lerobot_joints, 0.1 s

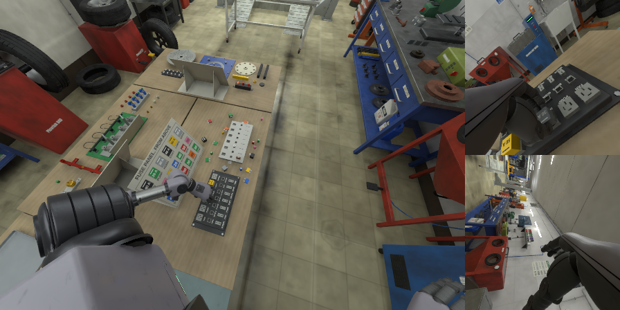R joints -11 52 135 154 46 -163, 509 -376 1269, 72 -62 -30, 67 53 52, 96, tips 15 -12 123, 26 105 124, 5 106 125, -16 106 122, -40 102 103. L joints -39 32 115 60 -48 -62, 215 305 902, 4 -1 -100, -54 84 -3, 23, tips 15 -28 124, 22 -66 125, 5 -66 125, -12 -43 56, -28 -40 51. Torso joints 667. Base. Camera 201 51 1763, 31 38 -87, 78 -63 0
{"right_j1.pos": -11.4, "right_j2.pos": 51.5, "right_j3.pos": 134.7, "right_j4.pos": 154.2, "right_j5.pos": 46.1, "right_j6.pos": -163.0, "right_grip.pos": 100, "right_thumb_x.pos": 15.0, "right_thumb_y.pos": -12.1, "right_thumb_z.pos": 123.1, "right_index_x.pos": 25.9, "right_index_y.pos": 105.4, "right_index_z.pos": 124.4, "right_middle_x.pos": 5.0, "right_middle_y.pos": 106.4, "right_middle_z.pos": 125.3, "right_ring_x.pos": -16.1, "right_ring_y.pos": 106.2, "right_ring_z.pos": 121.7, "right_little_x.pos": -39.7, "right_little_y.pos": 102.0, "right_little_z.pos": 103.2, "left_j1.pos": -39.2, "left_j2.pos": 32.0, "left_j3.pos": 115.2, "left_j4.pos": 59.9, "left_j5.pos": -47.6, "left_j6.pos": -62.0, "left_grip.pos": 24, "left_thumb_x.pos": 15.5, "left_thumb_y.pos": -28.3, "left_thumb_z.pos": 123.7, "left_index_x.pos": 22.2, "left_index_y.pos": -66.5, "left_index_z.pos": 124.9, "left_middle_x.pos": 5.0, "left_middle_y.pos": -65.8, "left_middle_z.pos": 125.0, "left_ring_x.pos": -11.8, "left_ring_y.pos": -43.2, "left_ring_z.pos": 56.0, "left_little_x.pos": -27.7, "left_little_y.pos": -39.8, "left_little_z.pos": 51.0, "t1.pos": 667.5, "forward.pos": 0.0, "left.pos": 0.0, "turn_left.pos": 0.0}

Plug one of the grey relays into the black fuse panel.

{"right_j1.pos": -11.4, "right_j2.pos": 51.6, "right_j3.pos": 134.8, "right_j4.pos": 154.3, "right_j5.pos": 46.2, "right_j6.pos": -163.0, "right_grip.pos": 100, "right_thumb_x.pos": 15.0, "right_thumb_y.pos": -12.0, "right_thumb_z.pos": 123.1, "right_index_x.pos": 25.9, "right_index_y.pos": 105.4, "right_index_z.pos": 124.4, "right_middle_x.pos": 5.0, "right_middle_y.pos": 106.3, "right_middle_z.pos": 125.3, "right_ring_x.pos": -16.1, "right_ring_y.pos": 106.2, "right_ring_z.pos": 121.8, "right_little_x.pos": -39.7, "right_little_y.pos": 102.0, "right_little_z.pos": 103.2, "left_j1.pos": -39.2, "left_j2.pos": 32.0, "left_j3.pos": 115.2, "left_j4.pos": 59.6, "left_j5.pos": -47.8, "left_j6.pos": -61.8, "left_grip.pos": 25, "left_thumb_x.pos": 15.4, "left_thumb_y.pos": -27.8, "left_thumb_z.pos": 123.5, "left_index_x.pos": 22.2, "left_index_y.pos": -67.3, "left_index_z.pos": 124.9, "left_middle_x.pos": 5.0, "left_middle_y.pos": -66.7, "left_middle_z.pos": 124.9, "left_ring_x.pos": -11.6, "left_ring_y.pos": -42.4, "left_ring_z.pos": 55.6, "left_little_x.pos": -27.4, "left_little_y.pos": -39.5, "left_little_z.pos": 51.3, "t1.pos": 667.1, "forward.pos": 0.0, "left.pos": 0.0, "turn_left.pos": 0.0}
